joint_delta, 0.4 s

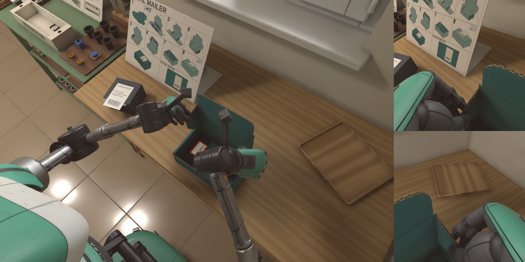R joints 59 26 -43 112 19 -111 108, 564 -104 165, 31 35 -89, 56 -82 -13, 0, tips 17 37 125, 24 54 126, 5 48 124, -10 43 56, -22 42 50. L joints 58 25 -42 114 16 -116 110, 555 115 170, 33 -32 -89, -50 -86 12, 0, tips 17 -37 124, 21 -55 127, 4 -48 124, -12 -46 122, -28 -49 109. Torso joints 204. Base. Camera 267 -259 870, 33 39 -86, 65 -75 -9

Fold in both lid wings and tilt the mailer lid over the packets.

R431562459607414571568500t496512496i499493498m501499500r500500500l500500500 L427553458602406566560500t496490496i499512496m500499500r500500500l500500500 B500500500
